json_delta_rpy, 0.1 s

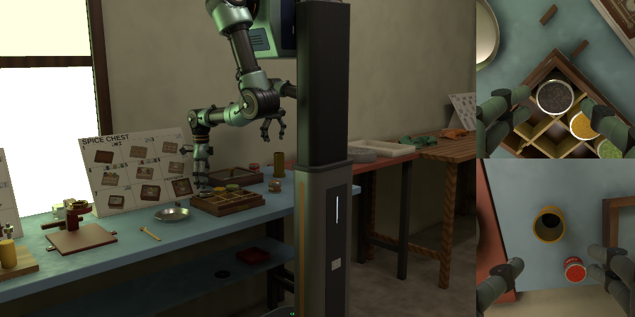R 410 -278 182, 0 1 -100, 9 100 1, 65, tips 0 -42 146, 12 41 147, -12 41 146. L 265 221 91, 0 0 -100, 64 -77 0, 51, tips 0 35 146, 12 -34 147, -12 -33 147. Base. Camera -1006 1073 486, 76 -61 -20, -63 -78 -3

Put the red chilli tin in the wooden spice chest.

{"right": {"position": {"x": 15.7, "y": 4.2, "z": -12.2}, "rotation": {"roll": 0.0, "pitch": 0.0, "yaw": -0.9}}, "left": {"position": {"x": 9.5, "y": 11.6, "z": 22.5}, "rotation": {"roll": 0.1, "pitch": -0.1, "yaw": -5.8}, "grip": 0.42}}
